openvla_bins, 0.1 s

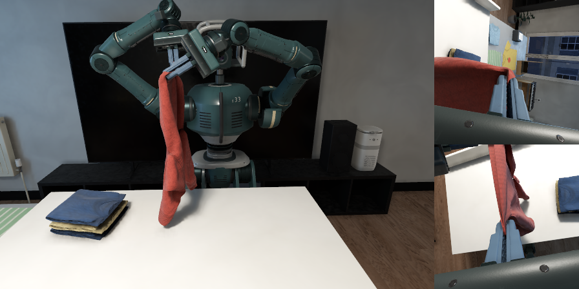R -132 -238 836, 12 97 -21, -99 12 -1, 3. L -124 -183 686, -82 56 -11, -54 -82 -15, 4. Base. Camera 1373, -1 -94 -33

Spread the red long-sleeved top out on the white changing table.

124 125 131 131 127 128 1 124 126 131 127 128 129 0 128 128 128
